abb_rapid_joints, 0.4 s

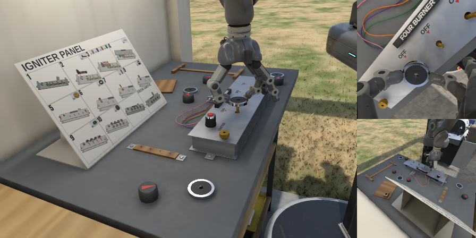R joints -58 36 -59 135 43 44 109, 428 30 91, -1 -1 -100, -96 -28 1, 47, tips 0 -37 159, 30 100 174, 0 33 160, -30 100 174. Torso joints 827. Base. Camera 538 795 428, 8 -89 -46, -100 -5 -8
MoveAbsJ [-57.8,36.2,-58.9,135.1,42.6,44.2,108.9], vmax, fine, tool0;
g_MoveTo 47.0;
Set_thumb [0.0,-37.0,159.3];
Set_index [30.3,100.0,174.2];
Set_middle [0.0,33.3,160.5];
Set_ring [-30.3,99.7,173.7];
Set_torso [827.1];
Set_base [0.0,0.0,0.0];

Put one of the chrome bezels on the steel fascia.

MoveAbsJ [-58.3,36.6,-59.0,135.2,43.0,43.8,109.7], vmax, fine, tool0;
g_MoveTo 31.8;
Set_thumb [0.0,-32.7,157.6];
Set_index [30.3,99.9,174.3];
Set_middle [0.0,27.6,158.5];
